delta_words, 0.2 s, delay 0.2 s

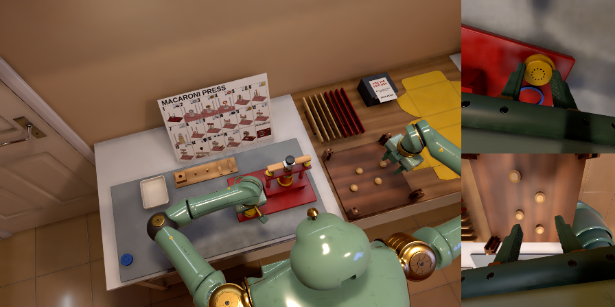R 500 1058 454, 0 100 0, 47 0 -88, 50. L 6 1188 341, 0 100 0, -95 0 -31, 39. Base. Camera 1240, -5 90 43, 100 5 0

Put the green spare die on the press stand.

R right 0 L left 1 up 1 open 13 B500500500
